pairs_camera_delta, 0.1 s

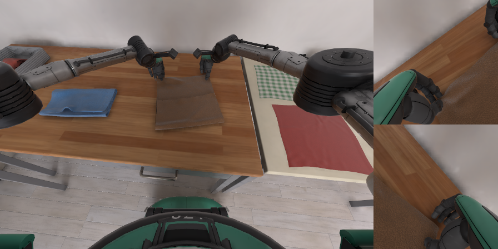R 92 -257 695, -3 53 85, -27 -82 50, 40, tips 15 20 124, 21 74 125, 4 74 125, -13 75 122, -28 77 109. L -123 -223 653, 4 52 85, -1 85 -52, 0, tips 18 -44 121, 23 -60 126, 5 -58 125, -13 -53 122, -28 -55 109. Base. Head 0 49. Camera 1266, 0 -55 -84

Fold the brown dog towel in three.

R: position x=+0 y=+1 z=+1 grip=-1 thumb thumb_x=+0 thumb_y=+0 thumb_z=+0 index index_x=+0 index_y=+0 index_z=+0 middle middle_x=+0 middle_y=+0 middle_z=+0 ring ring_x=+0 ring_y=+0 ring_z=+0 little little_x=+0 little_y=+0 little_z=+0 | L: position x=+0 y=+0 z=+0 thumb thumb_x=+1 thumb_y=-22 thumb_z=-12 index index_x=-3 index_y=+19 index_z=-7 middle middle_x=+0 middle_y=+8 middle_z=-4 ring ring_x=+0 ring_y=+0 ring_z=+0 little little_x=+0 little_y=+0 little_z=+0 | base forward=+0 left=+0 turn_left=+0.0 | head pan=-0.1 tilt=-0.1
